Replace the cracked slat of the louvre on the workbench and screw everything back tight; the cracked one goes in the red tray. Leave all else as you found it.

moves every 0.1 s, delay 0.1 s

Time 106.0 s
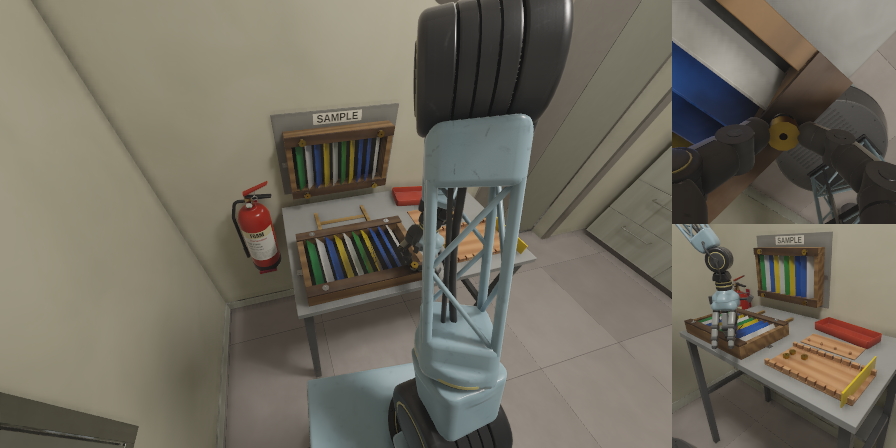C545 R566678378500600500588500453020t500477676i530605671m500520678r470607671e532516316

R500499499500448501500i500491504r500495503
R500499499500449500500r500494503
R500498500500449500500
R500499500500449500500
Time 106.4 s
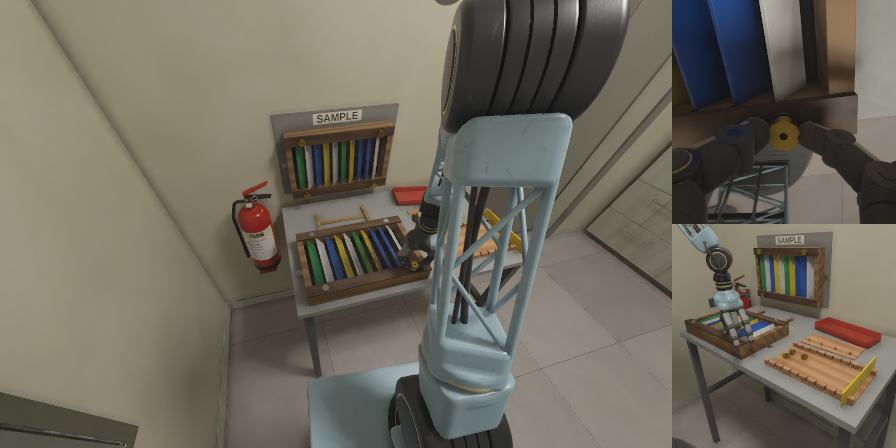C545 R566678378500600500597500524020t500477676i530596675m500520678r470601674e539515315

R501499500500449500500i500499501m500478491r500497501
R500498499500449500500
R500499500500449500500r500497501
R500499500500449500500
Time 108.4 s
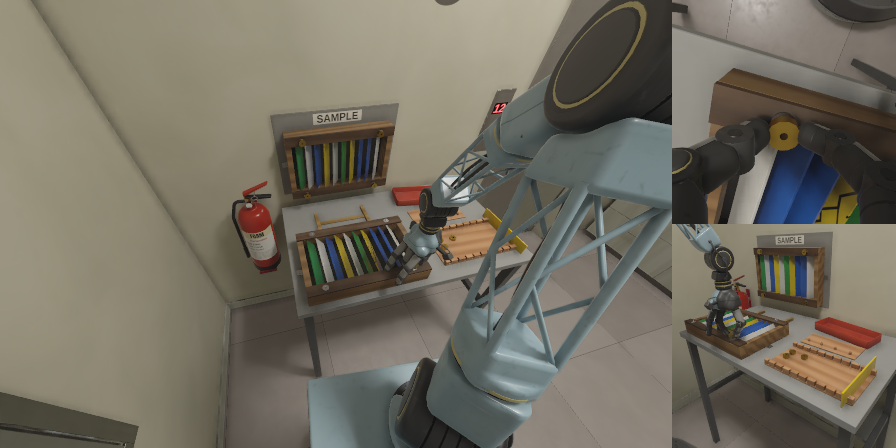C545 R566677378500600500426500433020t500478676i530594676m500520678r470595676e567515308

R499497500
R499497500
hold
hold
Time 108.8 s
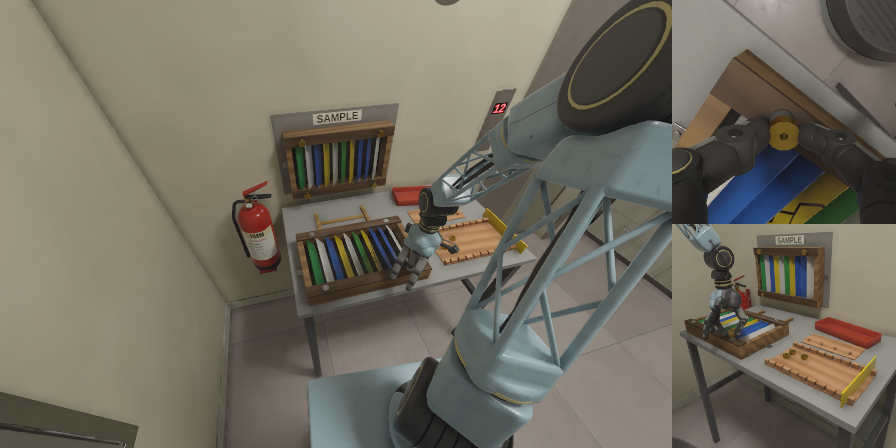C545 R566676378500600500435500424020t500478676i530594676m500520678r470595676e568515307

R501499500500500500500
hold
R500500500
R500500499
R500498499
R500494500500501500500
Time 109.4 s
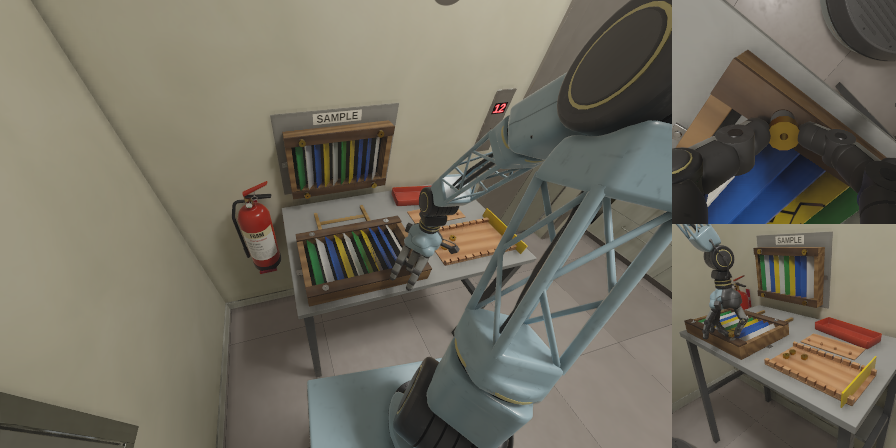C545 R566676377500600500435500424020t500478676i530594676m500520678r470595676e568515307

R501490501500502500500
R504487503500507500500
R509486506500516500500
R515488511500528501500
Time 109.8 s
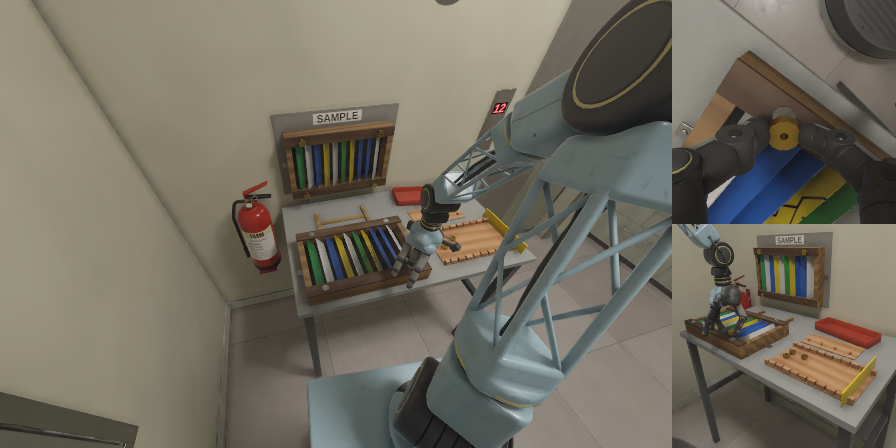C545 R567672378500600500430500429020t500478676i530594676m500520678r470595676e566514304

R522493516500539501500
R527497518500547500500
R529499519499552500500
R530499520500554500500
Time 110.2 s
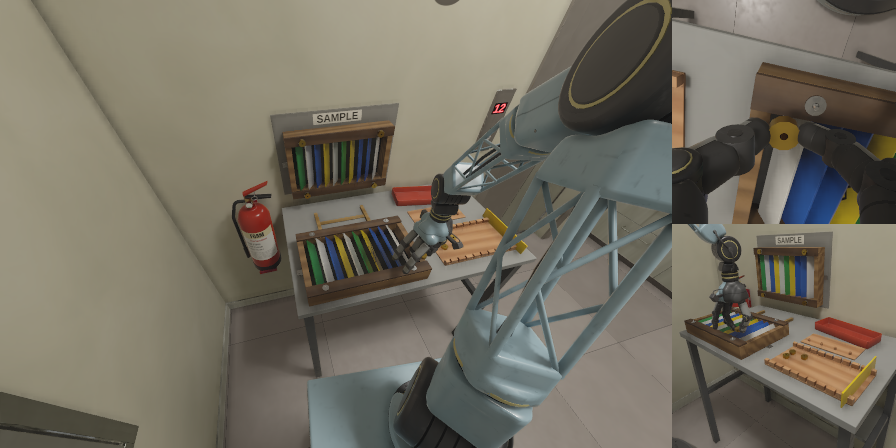C545 R576670384500600500403500477020t500478676i530594676m500520678r470595676e566515308

R531500520500554500500
R531500520500554500500
R530500520500554500500
R530500520501554500500
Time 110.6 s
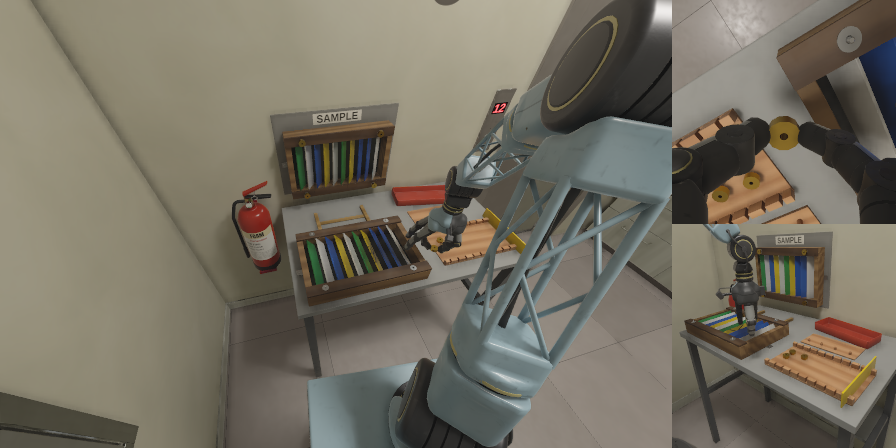C545 R588670392499600500413499550020t500478676i530594676m500520678r470595676e567518315

R530500520501554500500
R530500520501555500500
R530500521500555500500
R530500520500554500500
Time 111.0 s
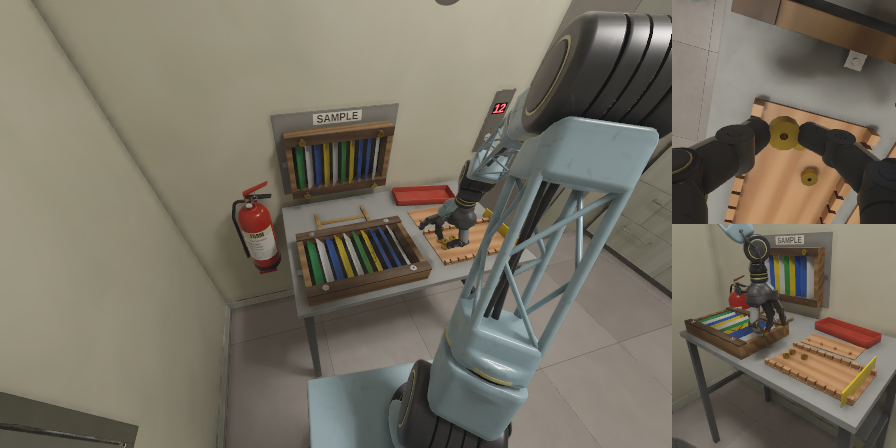C545 R602670401499600501481499598020t500478676i530594676m500520678r470595676e566522323

R530499520500554499500
R530500520501554499500
R529501520501552499500
R527505518501548499500
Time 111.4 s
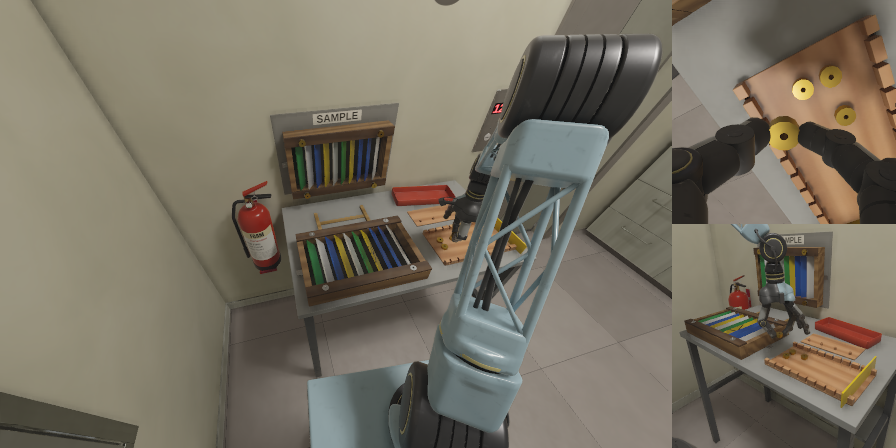C545 R613670408501600501545499589020t500478676i530594676m500520678r470595676e564528333

R523511515500541499500
R517519512500532500500
R512526509501522500500
R509531505501516499500
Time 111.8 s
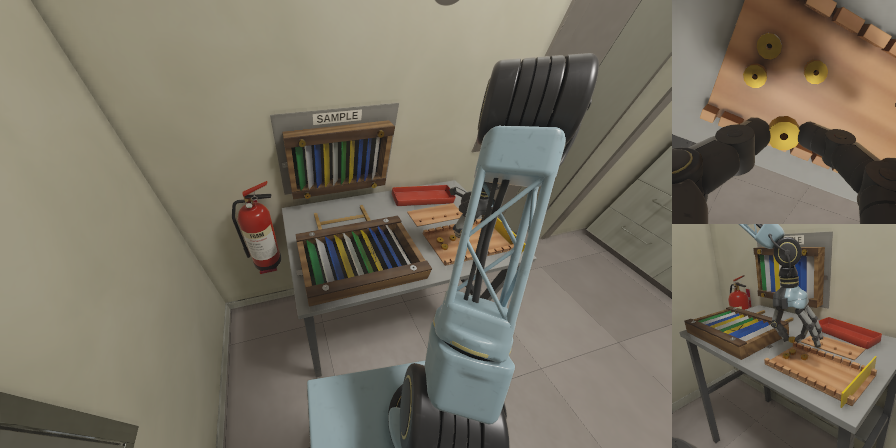C545 R622677414501600500586499551020t500478676i530594676m500520678r470595676e564535343

R507533504501512499500
R505532503500510499500
R504528503500507500500
R503521502501505500500
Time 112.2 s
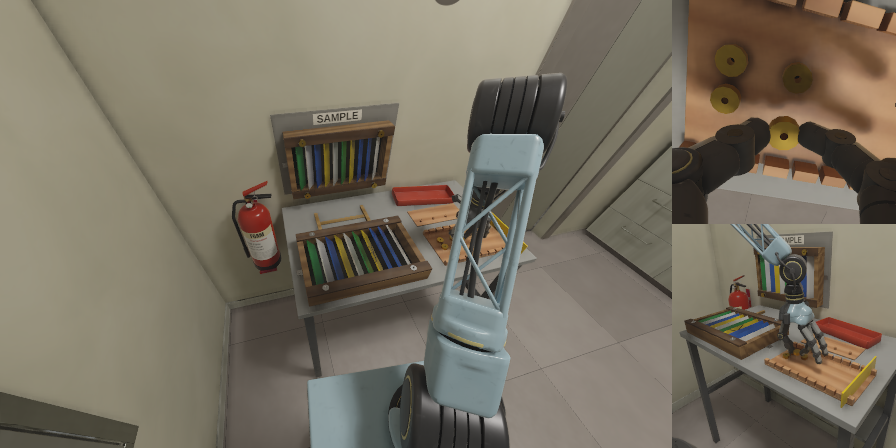C545 R624688415502600500592498539020t500478676i530594676m500520678r470595676e566542350

R501514501501503500500
R501509500
R500505500
hold
